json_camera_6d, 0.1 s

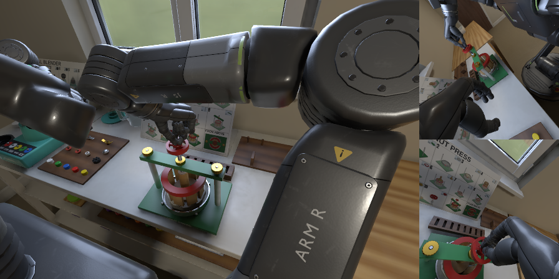R -83 0 473, 3 76 65, 65 -51 56, 0, tips 15 42 124, 24 49 125, 6 49 125, -10 40 59, -21 40 54. L -404 -34 580, 2 78 63, -94 -21 29, 40, tips 15 -19 125, 24 -74 126, 6 -74 125, -10 -40 66, -22 -39 59. Base. Camera 1288, -4 -77 -64
{"right": {"position": [-0.083, 0.000, 0.473], "rotation": [-0.760, -0.402, 0.510, 0.649, -0.510, 0.565], "gripper": 0.000, "thumb": [0.015, 0.042, 0.124], "index": [0.024, 0.049, 0.125], "middle": [0.006, 0.049, 0.125], "ring": [-0.010, 0.040, 0.059], "little": [-0.021, 0.040, 0.054]}, "left": {"position": [-0.404, -0.034, 0.580], "rotation": [-0.353, 0.594, -0.723, -0.936, -0.208, 0.285], "gripper": 0.040, "thumb": [0.015, -0.019, 0.125], "index": [0.024, -0.074, 0.126], "middle": [0.006, -0.074, 0.125], "ring": [-0.010, -0.040, 0.066], "little": [-0.022, -0.039, 0.059]}, "base": [0.000, 0.000, 0.000]}

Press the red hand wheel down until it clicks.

{"right": {"position": [-0.082, -0.001, 0.476], "rotation": [-0.760, -0.399, 0.514, 0.649, -0.506, 0.568], "gripper": 0.001, "thumb": [0.016, 0.055, 0.119], "index": [0.022, 0.044, 0.123], "middle": [0.006, 0.043, 0.122], "ring": [-0.010, 0.041, 0.058], "little": [-0.021, 0.040, 0.052]}, "left": {"position": [-0.403, -0.035, 0.582], "rotation": [-0.353, 0.594, -0.723, -0.936, -0.208, 0.285], "gripper": 0.040, "thumb": [0.015, -0.019, 0.125], "index": [0.024, -0.075, 0.126], "middle": [0.007, -0.075, 0.125], "ring": [-0.010, -0.040, 0.065], "little": [-0.021, -0.040, 0.059]}, "base": [0.000, 0.000, 0.000]}
